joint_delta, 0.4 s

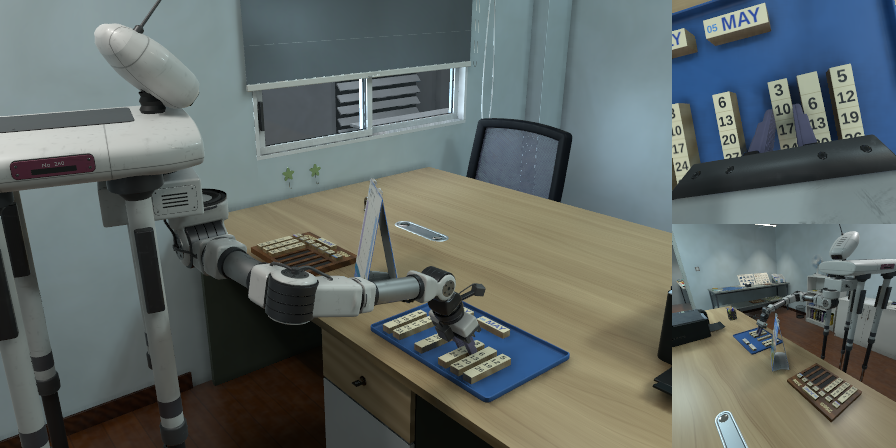R joints 78 90 -102 95 -92 50 3, 798 -246 775, 46 12 -88, 26 -97 0, 25. Torso joints 569. Base. Camera 64 -1351 1558, 33 88 -34, 93 -36 -3

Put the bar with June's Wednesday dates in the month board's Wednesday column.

R502512511507510510503494 B500500500
